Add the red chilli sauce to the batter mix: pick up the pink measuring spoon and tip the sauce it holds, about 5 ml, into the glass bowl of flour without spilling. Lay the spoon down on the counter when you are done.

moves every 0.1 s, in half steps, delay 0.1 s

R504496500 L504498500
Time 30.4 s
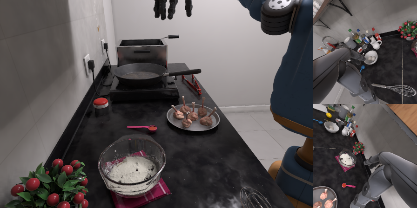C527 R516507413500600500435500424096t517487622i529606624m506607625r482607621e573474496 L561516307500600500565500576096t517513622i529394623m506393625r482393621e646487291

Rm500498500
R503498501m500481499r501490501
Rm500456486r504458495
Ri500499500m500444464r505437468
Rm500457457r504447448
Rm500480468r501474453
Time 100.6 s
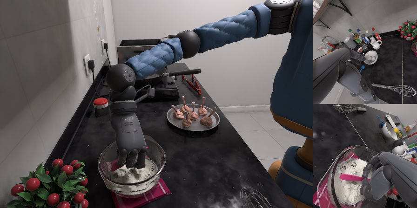C527 R481593344481598505539513409000t517535607i524550607m506544566r487542558e525531421 L561516307500600500565500576096t517513622i529394623m506393625r482393621e646486291

R505440511
R505430518
R504428528498500497500e494470528
R506432539494500494500e494472539
R504444552489500490500
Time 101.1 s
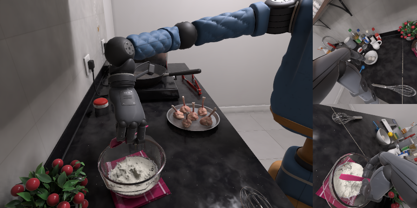C527 R481577348481598505539512409000t517535607i524550607m506544566r487542558e523525428 L561516307500600500565500576096t517513622i529394623m506393625r482393621e646486291

R504456559484500486500
R503470562482502483500
R504482563480502479500
R503496564480500479500
R502506563478500481500
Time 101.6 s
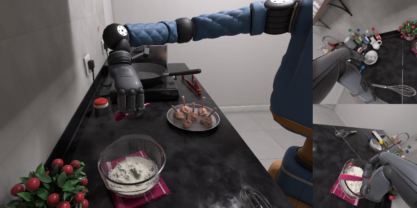C527 R482567363495599490538493408000t517535607i524550607m506544566r487542558e524523444 L561516307500600500565500576096t517513622i529394623m506393625r482393621e646486291

R503516562478502481500
R504524563481502481500
R503534562483500485500
R503544557484500486500
R505554553488500489500
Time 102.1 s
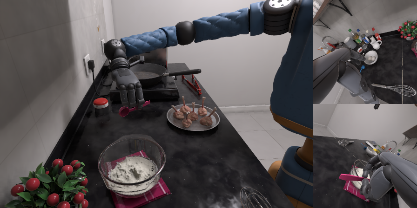C527 R482573379512595472534470411000t517535607i524550607m506544566r487542558e528526455 L561516307500600500565500576096t517513622i529394623m506393625r482393621e646486291

R505558546493500493500
R506562539497500495500
R506562532e503524482
R505558523
R505550516501500502500
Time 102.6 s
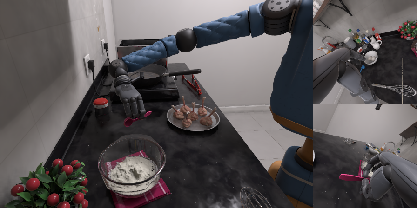C527 R482592392518592465532461413000t517535607i524550607m506544566r487542558e529533455 L561516307500600500565500576096t517513622i529394623m506393625r482393621e646486291

R506542510
R504530507
R503518505
R504510502
R503506501
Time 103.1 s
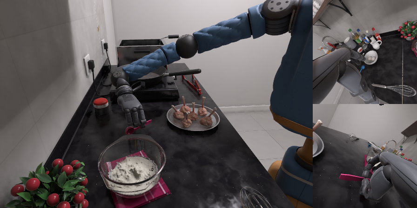C527 R483601394518592465532461413000t517535607i524550607m506544566r487542558e530539450 L561516307500600500565500576096t517513622i529394623m506393625r482393621e646486291

R504504500
R504504500
R506504501
hold
hold
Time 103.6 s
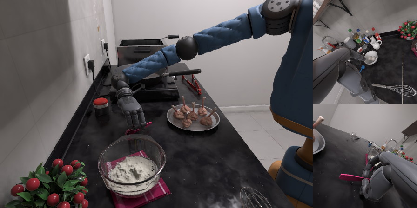C527 R483604394518592466532462413000t517535607i524550607m506544566r487542558e530540448 L561516307500600500565500576096t517513622i529394623m506393625r482393621e646486291

hold
hold
hold
hold
hold
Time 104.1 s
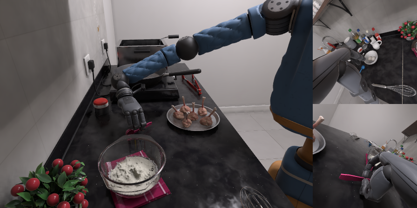C527 R483604394518592466532462413000t517535607i524550607m506544566r487542558e530540448 L561516307500600500565500576096t517513622i529394623m506393625r482393621e646486291

hold
hold
hold
hold
hold
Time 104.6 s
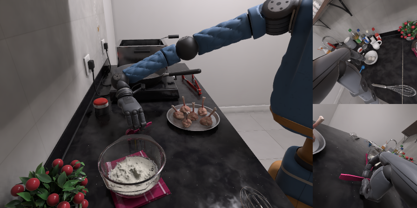C527 R483604394518592466532462413000t517535607i524550607m506544566r487542558e530540448 L561516307500600500565500576096t517513622i529394623m506393625r482393621e646486291

hold
hold
R504496500
hold
hold
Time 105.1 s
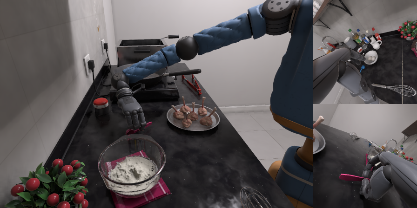C527 R483604394518592466532462413000t517535607i524550607m506544566r487542558e530540448 L561516307500600500565500576096t517513622i529394623m506393625r482393621e646486291

hold
hold
hold
hold
hold
